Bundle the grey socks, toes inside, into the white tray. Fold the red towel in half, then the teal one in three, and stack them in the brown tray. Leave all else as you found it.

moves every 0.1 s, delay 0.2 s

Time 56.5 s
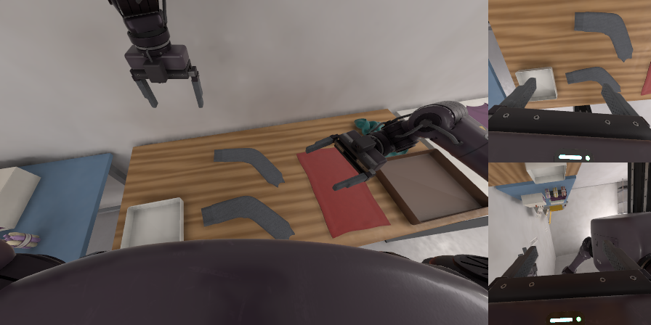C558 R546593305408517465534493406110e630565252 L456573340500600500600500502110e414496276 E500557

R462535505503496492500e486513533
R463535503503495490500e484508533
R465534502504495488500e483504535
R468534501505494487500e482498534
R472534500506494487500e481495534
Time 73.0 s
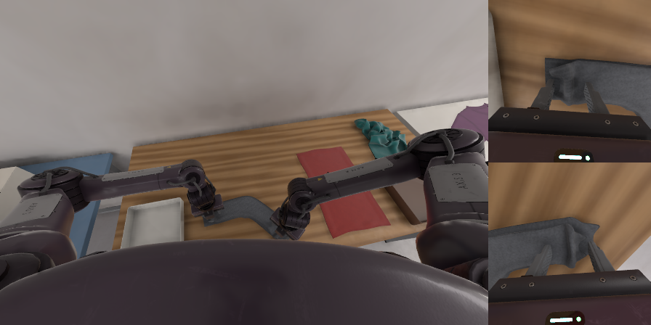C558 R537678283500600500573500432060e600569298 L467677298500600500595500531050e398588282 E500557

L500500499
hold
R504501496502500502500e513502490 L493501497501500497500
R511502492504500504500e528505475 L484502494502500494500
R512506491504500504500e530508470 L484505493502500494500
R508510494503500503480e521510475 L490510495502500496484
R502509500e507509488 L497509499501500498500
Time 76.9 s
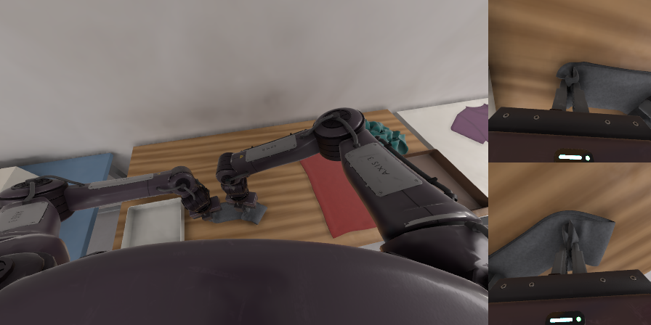C558 R503676302518598491596480479011e552569311 L467681298509600503595491531008e393587276 E500557

R499498500
R493490503500500503500
R488481506501500505500
R486478506502501506500
R487481505502501506500
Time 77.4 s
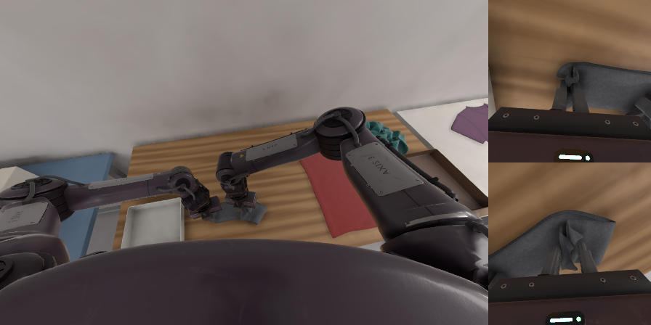C558 R501675303516598491596482479028e553568312 L467681298509600503595491531008e392587276 E500557

R492488503501500504500
R498496501
hold
hold
hold
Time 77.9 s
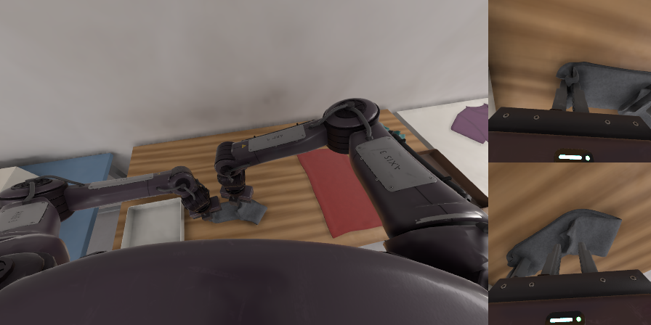C558 R496667305509599493597490478028e555564312 L466681298509600503595491531008e392587276 E500557

hold
hold
R502500500
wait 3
R515494498501502501500 L504496499499501500500
R530488497502504502500 L508489500499502500500
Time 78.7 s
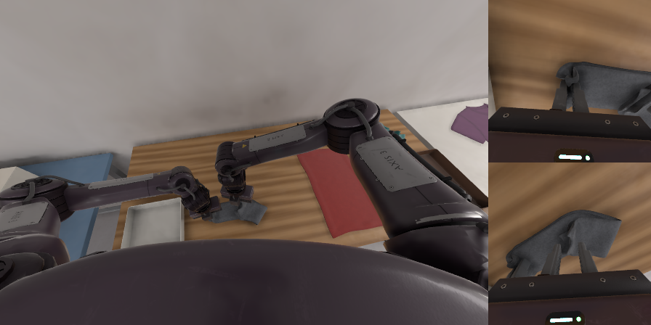C558 R496667305509599493597490478028e555564312 L466681298509600503595491531008e392587276 E500557

R541484496502505503500 L513483500500503500500
R546483496503506503500 L516480500501504500500
R547482497503506503500e552482488 L516478500500504500500
R547483498502506503500 L515479500500504499500
R547486502502508502500 L517480501501504498500
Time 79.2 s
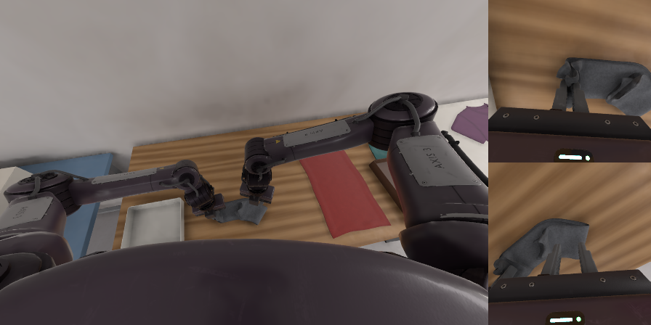C558 R515660304504600497595496469028e575559311 L472673298509600503596490526008e394587279 E500557

R547489507502510501500 L520481501501505498500
R547493513501511501500 L524481501501507497500
R546497518500512500500 L526483501502507496500e513495514
R545499521500514500500 L529486502502508495500e515489518
R543500523500515500500 L532491502500509496500e520492520
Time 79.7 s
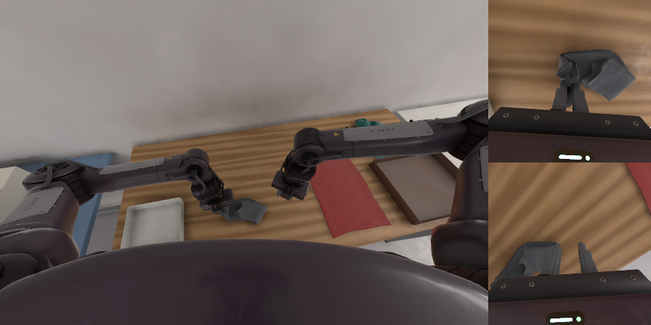C558 R540653310500600500588500453028e603552298 L482662299514599503598486516008e400586286 E500557

R543500523500516499500 L536499502498511498500e530500520
R540499522500516499500 L539508502498512500500e539506519
R530499516500512500500 L540518502501511503500
R519499510500508500500 L537526502504510506500
R508499504 L529527501507508507500
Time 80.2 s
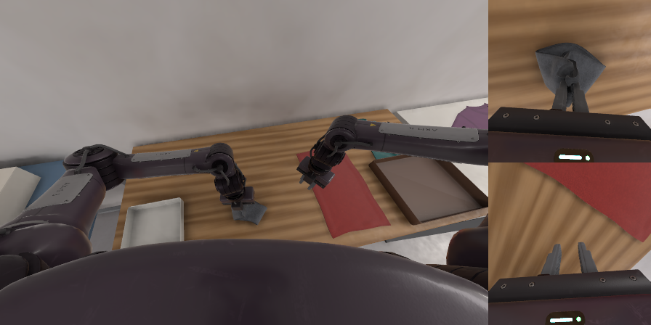C558 R563654323500600500571500430028e616551285 L502663302518598499598482497008e414585296 E500557

R501499500 L520523500508505506522
L509513499506503503500
L501504499502501501500
hold
hold
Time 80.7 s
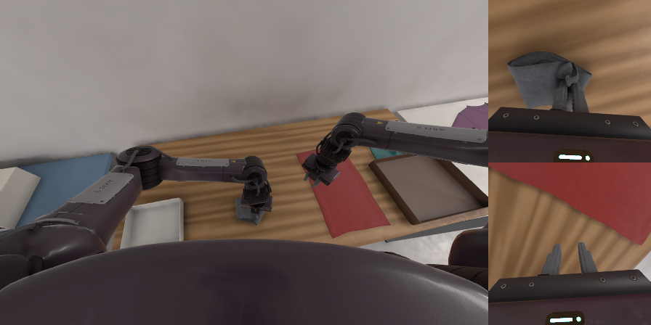C558 R566654324500600500568500427028e617551283 L513674302508599507599493485009e435590300 E500557

L500499499
hold
hold
R499499499
hold
